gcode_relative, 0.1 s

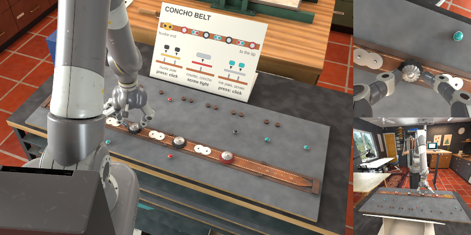R 477 -24 49, 1 0 -100, 5 100 0, 34, tips 0 -30 175, 30 124 157, 0 27 178, -30 124 157. Base. Camera -344 -231 958, 69 5 -73, 7 -100 1

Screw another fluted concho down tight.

G91 G1 X-0.3 Y0.2 Z0.5 A-0.1 B0.0 C12.3 S33.3
